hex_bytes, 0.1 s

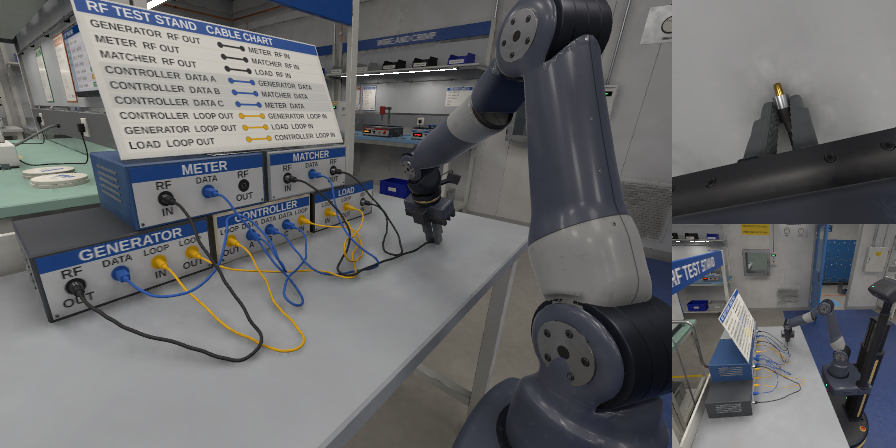R 260 304 785, 32 91 27, 66 -1 -75, 15. Base. Camera 319, 1 33 94, 100 -2 0

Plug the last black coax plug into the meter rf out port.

8367F579B800800800F0C800800800
